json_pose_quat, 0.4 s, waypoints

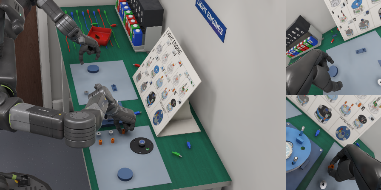R 521 -144 19, 0 0 -100, 100 9 0, 1, tips 15 34 124, 16 56 125, 7 44 72, -10 40 63, -21 39 57. L 444 245 112, 0 0 -100, -94 -34 0, 40, tips 15 -9 124, 15 -84 125, 7 -44 75, -9 -40 66, -21 -39 59. Base. Camera 163 -1469 1246, 24 76 -60, 97 -25 8
{"right": {"position": [0.521, -0.144, 0.019], "rotation": [0.001, 0.675, 0.738, 0.000], "gripper": 0.001, "thumb": [0.015, 0.034, 0.124], "index": [0.016, 0.056, 0.125], "middle": [0.007, 0.044, 0.072], "ring": [-0.010, 0.040, 0.063], "little": [-0.021, 0.039, 0.057]}, "left": {"position": [0.444, 0.245, 0.112], "rotation": [0.001, 0.820, -0.572, -0.001], "gripper": 0.040, "thumb": [0.015, -0.009, 0.124], "index": [0.015, -0.084, 0.125], "middle": [0.007, -0.044, 0.075], "ring": [-0.009, -0.040, 0.066], "little": [-0.021, -0.039, 0.059]}, "base": [0.000, 0.000, 0.000]}

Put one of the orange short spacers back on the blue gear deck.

{"right": {"position": [0.514, -0.126, 0.071], "rotation": [0.001, 0.638, 0.770, 0.000], "gripper": 0.000, "thumb": [0.016, 0.042, 0.122], "index": [0.017, 0.048, 0.122], "middle": [0.007, 0.044, 0.068], "ring": [-0.009, 0.040, 0.060], "little": [-0.020, 0.039, 0.054]}, "left": {"position": [0.443, 0.245, 0.112], "gripper": 0.039, "index": [0.015, -0.085, 0.125], "ring": [-0.010, -0.040, 0.066]}}
